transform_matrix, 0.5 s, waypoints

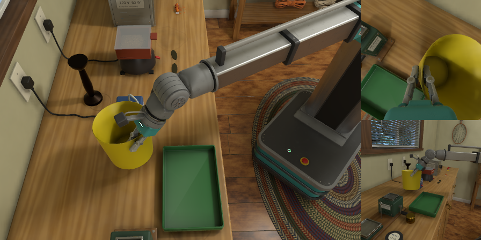R 1006 -320 174, 59 -20 -78, -23 -97 7, 8. Camera 1188 29 839, -41 -39 -83, -69 73 0
matrix: 0.776 -0.228 0.588 1.006 -0.136 -0.971 -0.196 -0.320 0.616 0.072 -0.785 0.174; gripper: 0.008

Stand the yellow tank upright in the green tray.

matrix: 0.808 -0.071 0.585 0.984 0.090 -0.966 -0.242 -0.149 0.583 0.248 -0.774 0.178; gripper: 0.000
